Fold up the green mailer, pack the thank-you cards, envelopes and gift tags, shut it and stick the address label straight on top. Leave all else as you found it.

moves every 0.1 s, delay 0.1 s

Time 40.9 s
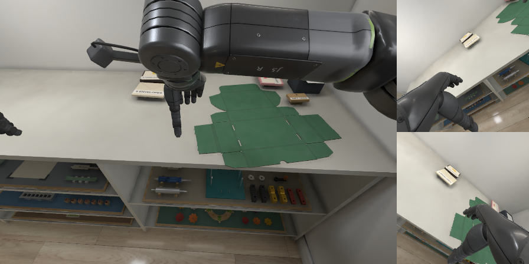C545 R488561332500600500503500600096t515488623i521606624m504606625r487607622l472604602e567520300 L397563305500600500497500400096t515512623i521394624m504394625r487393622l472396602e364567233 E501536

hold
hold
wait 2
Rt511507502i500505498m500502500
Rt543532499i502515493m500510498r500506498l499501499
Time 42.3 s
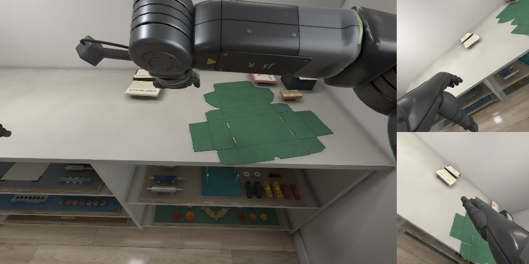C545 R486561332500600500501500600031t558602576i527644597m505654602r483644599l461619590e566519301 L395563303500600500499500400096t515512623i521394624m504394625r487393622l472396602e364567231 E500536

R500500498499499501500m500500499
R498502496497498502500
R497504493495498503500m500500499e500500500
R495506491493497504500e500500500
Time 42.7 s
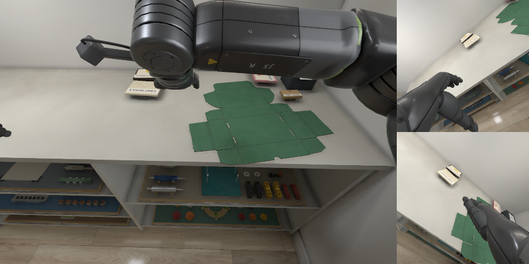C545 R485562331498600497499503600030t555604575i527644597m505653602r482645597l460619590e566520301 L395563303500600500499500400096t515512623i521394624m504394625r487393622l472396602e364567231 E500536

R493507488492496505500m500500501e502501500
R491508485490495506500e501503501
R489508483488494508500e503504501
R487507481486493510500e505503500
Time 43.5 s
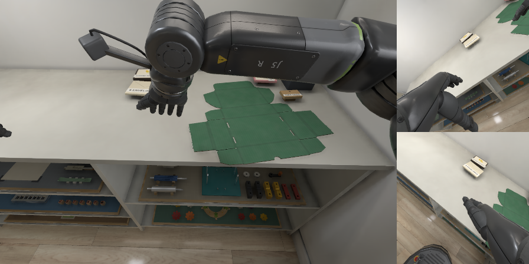C545 R475567317479591464481532593030t555604575i527644597m505654601r482645597l460619590e569522301 L395563303500600500499500400096t515512623i521394624m504394625r487393622l472396602e364567231 E500536

R480492472479495519500e508507501
R480486474478497521500e507507501
R479480476477499523500e508508501
R479474480477501524500e507508501
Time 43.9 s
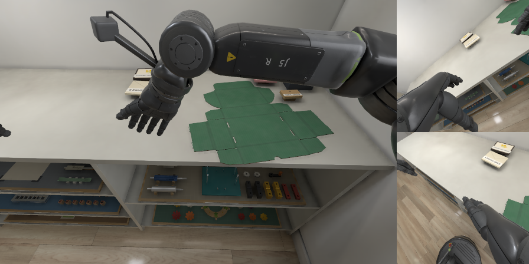C545 R465562305458566437464551578030t555604575i527644597m505653602r482645597l460619590e573526302 L395563303500600500499500400096t515512623i521394624m504394625r487393622l472396602e364567231 E500536

R480468486476504526500e509510501
R481461493475507527500e511509500
R484459502474510528500e510512501
R488455513474513528500e511511500
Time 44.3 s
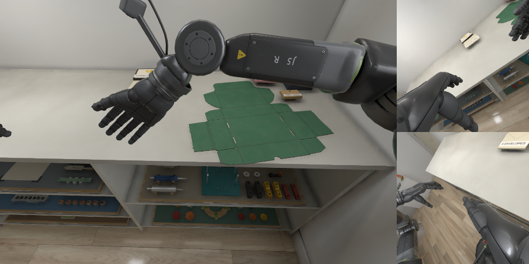C545 R456547301437524426449559563030t555604575i527644597m505653601r482645597l460619590e576529302 L395563303500600500499500400096t515512623i521394624m504394625r487393622l472396602e364567231 E500536

R492455525474517528500e510511500
R498456536473520527500e511510499
R504462548472523525500e512512499
R511468559471527523500e511512499
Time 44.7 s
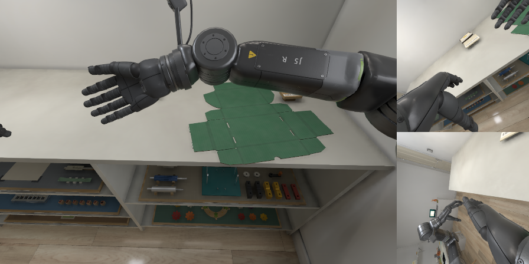C545 R454529315420475445443560556030t555604575i527644597m505653601r482645597l460619590e581533302 L395563303500600500499500400096t515512623i521394624m504394625r487393622l472396602e364567231 E500536

R519479568471530520500e511512499
R526490573470532517500e512512498
R531503574470533513500e510510498
R532512569470532509500e506507499
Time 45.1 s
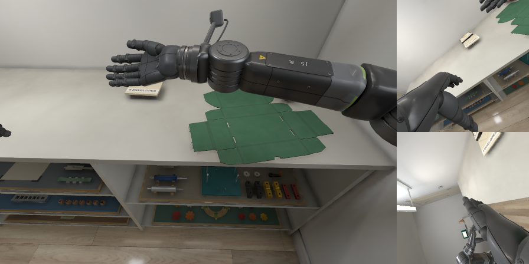C545 R461522341417446488449567554030t555604575i527644597m505653601r482645597l460619590e584537301 L395563303500600500499500400096t515512623i521394624m504394625r487393622l472396602e364567231 E500536

R530518560472530505500e502504500
R523522548474526500500e496502502
R515521535476521497500e491498503
R508521524477517494500e487495504
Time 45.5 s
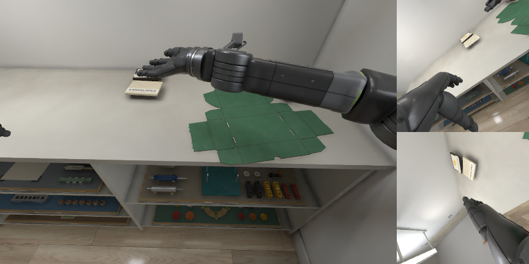C545 R472531366426449543466584542030t555604575i527644597m505653601r482645597l460619590e584538301 L395563303500600500499500400096t515512623i521394624m504394625r487393622l472396602e364567230 E500536

R504522516476514492500e485493504
R501523510475511490500e481493505
R500524505472509490500e479493505
R502523501469509492500e478493505
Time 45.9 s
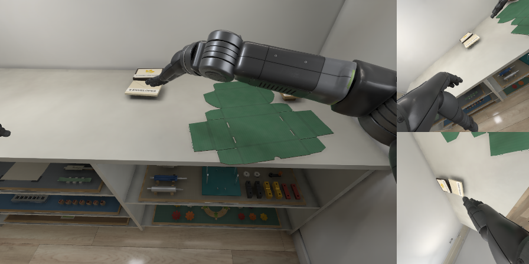C545 R473540372430472565480596520030t555604575i527644597m505653601r482645597l460619590e580537302 L395563303500600500499500400096t515512623i521394624m504394625r487393622l472396602e364567231 E500536

R517519506461515498500e484495503
R550515522454528510500e498503501
R582511538453541521500e512511499
R600512543460549526500e523516496
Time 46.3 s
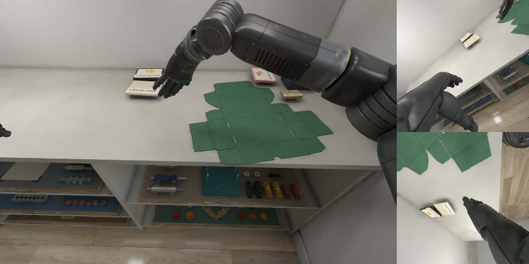C545 R490550381456515588469590469030t555604575i527644597m505653601r482645597l460619590e578537303 L395563303500600500499500400096t515512623i521394624m504394625r487393622l472396602e364567231 E500536

R603513539467550526500e526516494
R600515530472549524500e525515493
R596518521474547523500e525514491
R593520512476545523500e525514491
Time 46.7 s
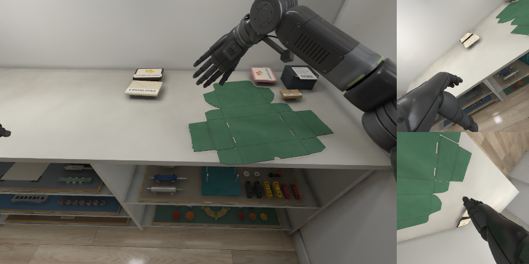C545 R525556392500543590427562471030t555604575i527644597m505653601r482645597l460619590e584541301 L395563303500600500499500400096t515512623i521394624m504394625r487393622l472396602e363567230 E500536

R590522505477544522500e524513490
R585523499478543521500e522512490
R579522495479541520500e520509489
R573521490481539519500e519510490
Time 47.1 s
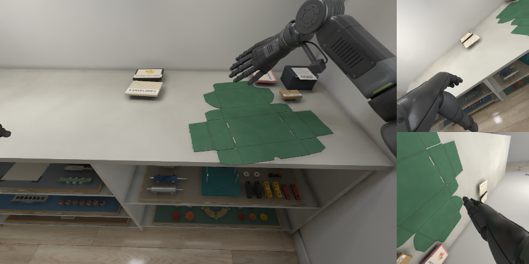C545 R559566393529572563406533506030t555604575i527644597m505653601r482645597l460619590e594546298 L395563303500600500499500400096t515512623i521394624m504394625r487393622l472396602e363567230 E500536

R567520487483537518500e519510489
R561519484484535517500e517510489
R555518483485532516500
R550516482486530514500
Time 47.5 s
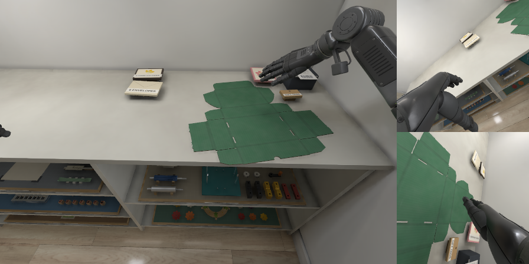C545 R585575387531591529412516546030t555604575i527644597m505653601r482645597l460619590e601550293 L395563303500600500499500400096t515512623i521394624m504394625r487393622l472396602e363567230 E500536

R544515483487527513500
R539513483489524511500
R534511484490522510500
R529509485492519509500
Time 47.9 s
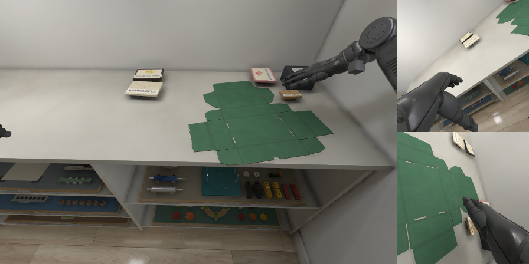C545 R601581379521598504431512571030t555604575i527644597m505653601r482645597l460619590e606552290 L395563303500600500499500400096t515512623i521394624m504394625r487393622l472396602e363567230 E500536

R524508487493517508500
R520507488494514506500e505506496
R515505490495511505500
R511503493496508503500
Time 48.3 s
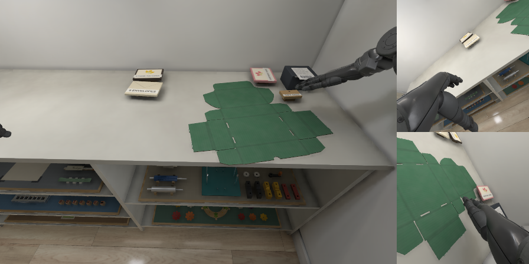C545 R609585374510599491447513584030t555604575i527644597m505653601r482645597l460619590e609554287 L395563303500600500499500400096t515512623i521394624m504394625r487393622l472396602e363567231 E500536

R507501495498505502500
hold
R501499498
hold
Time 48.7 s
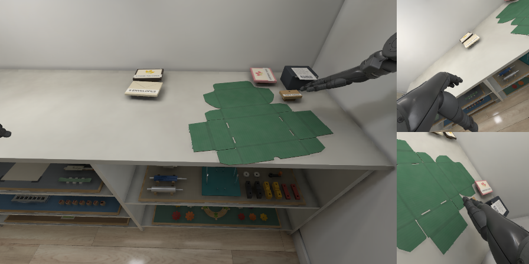C545 R611585373507599488452514587030t555604575i527644597m505653601r482645597l460619590e610555286 L395563303500600500499500400096t515512623i521394624m504394625r487393622l472396602e363567231 E500536

hold
hold
hold
R500498499
R500498498
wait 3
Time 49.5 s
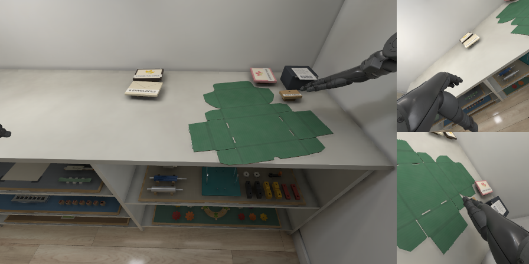C545 R611585372507599488452514586030t555604575i527644597m505653601r482645597l460619590e610555286 L395563303500600500499500400096t515512623i521394624m504394625r487393622l472396602e363567231 E500536

Lt501499500i500499500
Lt524485503i501491496m500495499r500499500
Lt552455494i503480490m500483497r499490497l499497498
Lt557427475i505465476m500470490r498479491l496495496
Lt527413457i505469475m500463481r496475486l491488490
Lt492428459i503484484m500473482r496475482l489482483
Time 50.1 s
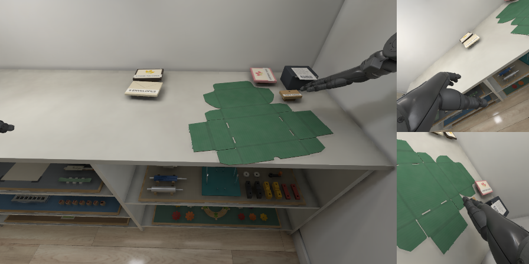C545 R611585372507599488452514586030t555604575i527644597m505653601r482645597l460619590e610555286 L395563303500600500499500400081t568471617i524374614m504375622r486382618l471394601e363567231 E500536

Li501495494r497485487
Lt483483491i500499498m501494494r499491490l496493492
Lt489494498i500499499l499497496
Lt494497499
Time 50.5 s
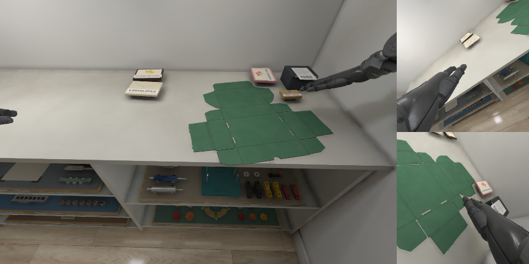C545 R611585372507599488452514586030t555604575i527644597m505653601r482645597l460619590e610555286 L395563303500600500499500400032t561400576i527357597m504348603r483358600l461379588e363567231 E500536

L500500500500500499500t497498499
L500502501500499498500t500499499
L500505504499498496500e501507503
L501508506499498494500t501500499e503511506
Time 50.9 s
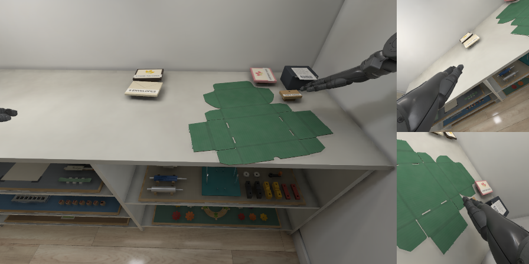C545 R611585373507599488452514586030t555604575i527644597m505653601r482645597l460619590e610555286 L395564304502600500500500400030t556396575i527357597m505346602r483355597l461379588e363568231 E500536

L502511509499498492500e504515508
L503514512499497491500t499500500e505518508
L505518515498497489500t499500500e507520513
L509519519497497488500e509522517
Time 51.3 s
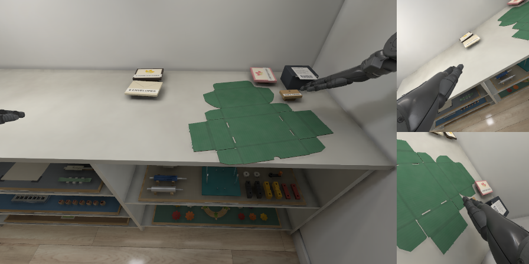C545 R611585372507599488452514586030t555604575i527644597m505653601r482645597l460619590e610555286 L396568307511599498503498400030t556396574i527357597m505346602r483355597l461379588e365572233 E500536

L514521522497498488500e511523521
L520522526497498487500e513523524
L526524529496499487500e516524529
L533523532495501487500e519522534
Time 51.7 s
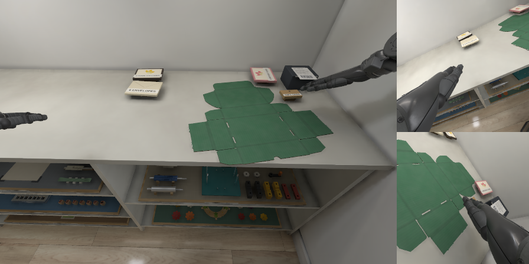C545 R611585372507599488452514586030t555604575i527644597m505653601r482645597l460619590e610555286 L401576315526596494505493400030t555396574i527357597m505346602r483355597l461379587e369581240 E500536

L541521535495502488500e522520539
L549519536495503490500e524516542
L556516536495504492500e527512545
L562512534495506494500e529506547
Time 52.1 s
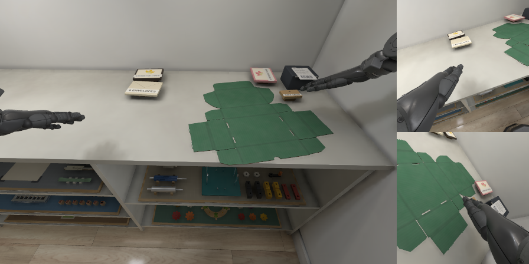C545 R611585372507599488452514586030t555604575i527644597m505653601r482645597l460619590e610555286 L417584328541590486501484401030t555396574i527357597m505346602r483355597l461379587e377588255 E500536

L568508533496507496500l499498497e531500549
L570505529497508499500e532495548
R500498499 L573501526498508502500e534489548
L572499521499507505500e535483546
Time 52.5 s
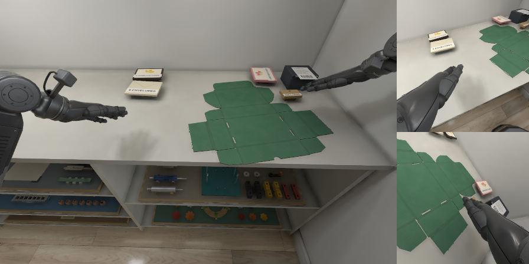C545 R611585372507599488452514586030t555604575i527644597m505653601r482645597l460619590e610555285 L445588342544586475490477403030t555396574i527357597m505346602r483355597l460379587e392588277 E500536

L570497517500507507500e536478543
L566496514501507509500e536475540
L561495511503506511500e536472536
L555496509504505512500e534470531
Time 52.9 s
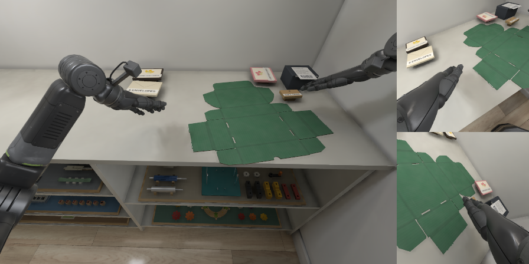C545 R611585372507599488452514586030t555604575i527644597m505653601r482645597l460619590e610555285 L471588348532590471483475405030t555396574i527357597m505346602r483355597l460379587e405578293 E500536

L548495506505505512500e532469526
L541495505506504512500e529471521
L535495504507503512500e527471518
L528495504507502511500e524473514
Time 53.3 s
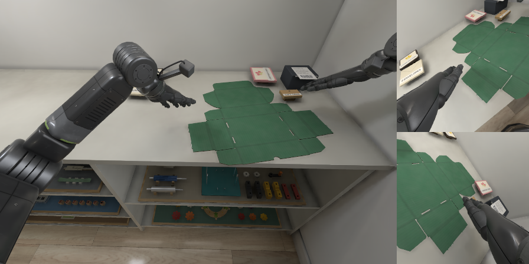C545 R611585372507599488452514586030t555604575i527644597m505653601r482645597l460619590e610555285 L488587351516595474480478405030t555396574i527357597m505346602r483355597l460379587e414569300 E500536

L522495504506501510500e521476511
L517496503506501508500e518479508
L512497503505500507500e515483506
L509497502504500505500e510488503
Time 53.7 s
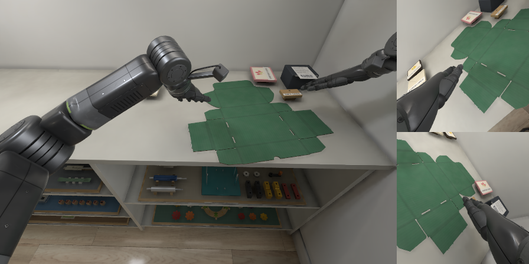C545 R611585372507599488452514586030t555604575i527644597m505653601r482645597l460619590e610554285 L497586353502598482481483403030t555396574i527357597m505346602r483355597l460379587e423559305 E500536

L505497501503500503500
hold
hold
hold
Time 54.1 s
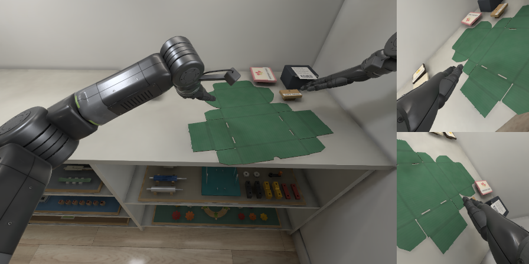C545 R611585372507599488452514586030t555604575i527644597m505653601r482645597l460619590e610554285 L499585354497599486482486403030t555396574i527357597m505346602r483355597l460379587e426556306 E500536

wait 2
L498498498
hold
L498498498
hold
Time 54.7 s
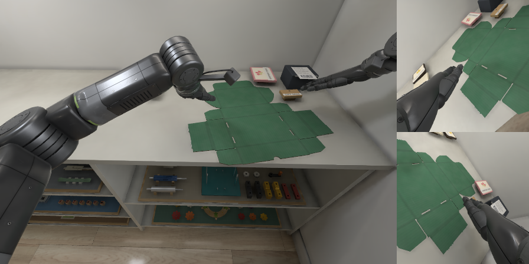C545 R611585372507599488452514586030t555604575i527644597m505653601r482645597l460619590e610554285 L499585353497599486482486403030t555396574i527357597m505346602r483355597l460378587e425556306 E500536

hold
R500517498 L501517499
R501535497499500500500 L502535499500501500500
R501546497 L502546499
R500539499 L500540500
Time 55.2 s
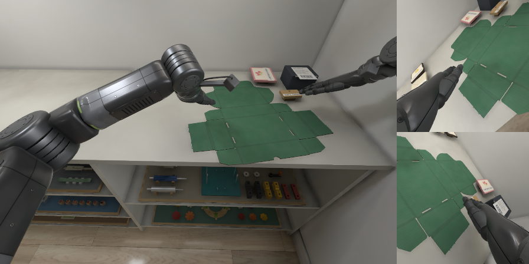C545 R611591372507599488452514586030t555604575i527644597m505653601r482645597l460619590e611558284 L499591354497599486482486403030t555396574i527357597m505346602r483355597l460378587e425560306 E500536

R499526499 L499527499
R499515498 L499516498
L499506499
hold
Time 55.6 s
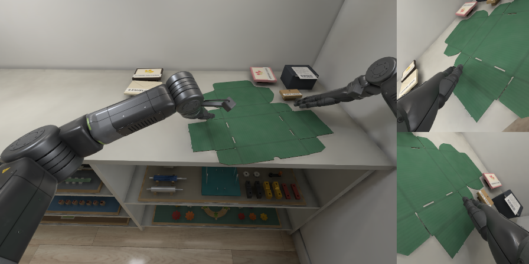C545 R611603372507599487452514586030t555604575i527644597m505653601r482645597l460619590e611563283 L500603353497599486481486403030t555396574i527357597m505346602r483355597l460378587e424566304 E500536

R499499499
hold
hold
Ll500499498
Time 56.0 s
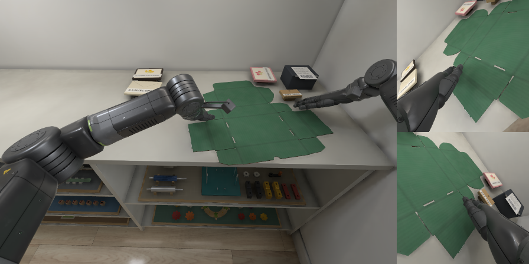C545 R612604372507599487452514586030t555604575i527644597m505653601r482645597l460619590e611564283 L500604354497599486481486403030t555396574i527357597m505346602r483355597l460378586e424567304 E500536

hold
R498497499 Ll500498497
Ll500498497
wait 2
R499506499 L500506499e501500500
